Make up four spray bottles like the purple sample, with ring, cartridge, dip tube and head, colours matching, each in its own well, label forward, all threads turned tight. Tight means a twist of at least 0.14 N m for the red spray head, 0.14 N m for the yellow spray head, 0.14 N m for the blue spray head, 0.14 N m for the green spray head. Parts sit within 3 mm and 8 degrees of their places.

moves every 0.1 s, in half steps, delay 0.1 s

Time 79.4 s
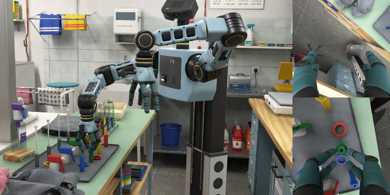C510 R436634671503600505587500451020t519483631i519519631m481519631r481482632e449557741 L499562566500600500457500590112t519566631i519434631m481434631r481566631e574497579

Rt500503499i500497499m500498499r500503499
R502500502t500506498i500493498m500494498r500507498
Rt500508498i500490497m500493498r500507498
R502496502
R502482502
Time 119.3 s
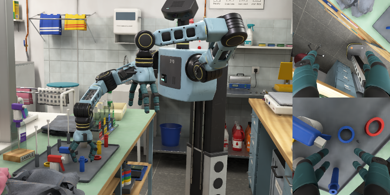C510 R431642663500600500592500540057t518464631i519537631m481536631r481463631e452564733 L499562566500600500457500590112t519566631i519434631m481434631r481566631e574497579

R496496532500412500500t500505500i500495500m500495500r500505500
R495496536500408500500t500502500i500497500m500497500r500503500
R495498536500406500500t500509499i500486498m500486498r500514498
R495500536500404500500t500504500i500494500m500494500r500506500
R498504534500404498500t500511498i500485497m500485497r500515497
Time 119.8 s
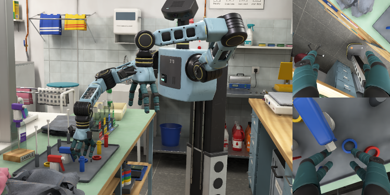C510 R430642669500600500553500585039t518472630i519528630m481527630r481473630e450562738 L499562566500600500457500590112t519566631i519434631m481434631r481566631e574497579

R497512536500404498500t500497501i500504501m500505501r500495501
R498518534500408500500i500506501
R497528530500422500500
R498532524500440500500
R499528516500462500500
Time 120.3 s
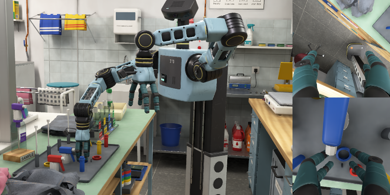C510 R429645675500600500494500600042t518471631i519529631m481529631r481471631e450561743 L499562566500600500457500590112t519566631i519434631m481434631r481566631e574497579

R501518508
R501510504
hold
hold
hold
Rt500506500i500494500m500494500r500506500
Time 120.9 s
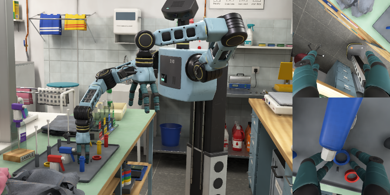C510 R429648676500600500482500598043t518471631i519530631m481530631r481470631e450562743 L499562566500600500457500590112t519566631i519434631m481434631r481566631e574497579

Rt500512500i500488500m500488500r500512500
Ri500488500r500512500
Rt500503499i500498499m500498499r500502499
Rt500505498i500494498m500494498r500506498
Rr500506498
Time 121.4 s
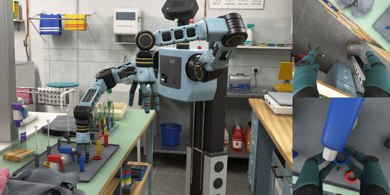C510 R429648676500600500482500598028t518478631i519522631m481521631r481478631e450562743 L499562566500600500457500590112t519566631i519434631m481434631r481566631e574497579

hold
hold
R501484504m500495499r500506499
R501462504
R502426502
R501398504
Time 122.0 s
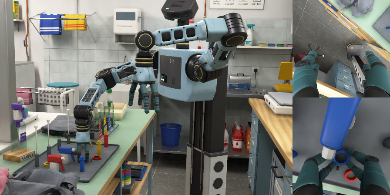C510 R429646676500600500482500598025t518479631i519520630m481520631r481480631e450561744 L499562566500600500457500590112t519566631i519434631m481434631r481566631e574497579

R500378510
R497376526500498500500
R493392560502494502500e496442566
R491412596501490504500
R489432626501488504500
